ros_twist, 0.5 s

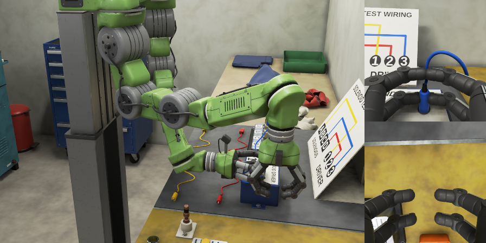R 526 -443 142, 0 0 -100, 100 -3 0, 24, tips 19 -20 130, 18 20 130, -18 20 130, -18 -20 130. L 506 -235 107, 100 -5 1, -5 -100 0, 0, tips 18 6 130, 18 -4 130, -18 -12 129, -18 10 128. Base. Camera 484 -1344 682, -19 91 -37, 98 20 -1

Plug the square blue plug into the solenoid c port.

right_twist: {linear: {x: -0.002, y: 0.001, z: 0.001}, angular: {x: 0.00, y: 0.00, z: 0.00}}
right_gripper: {position: 0.024}
right_thumb: {thumb_x: 0.000, thumb_y: 0.000, thumb_z: 0.000}
right_index: {index_x: 0.000, index_y: 0.000, index_z: 0.000}
right_middle: {middle_x: 0.000, middle_y: 0.000, middle_z: 0.000}
right_ring: {ring_x: 0.000, ring_y: 0.000, ring_z: 0.000}
left_twist: {linear: {x: -0.001, y: 0.000, z: -0.015}, angular: {x: -0.01, y: 0.00, z: 0.00}}
left_gripper: {position: 0.000}
left_thumb: {thumb_x: 0.000, thumb_y: 0.000, thumb_z: 0.000}
left_index: {index_x: 0.000, index_y: 0.000, index_z: 0.000}
left_middle: {middle_x: 0.000, middle_y: 0.000, middle_z: 0.000}
left_ring: {ring_x: 0.000, ring_y: 0.000, ring_z: 0.000}
cmd_vel: {linear: {x: 0.000, y: 0.000}, angular: {z: 0.000}}
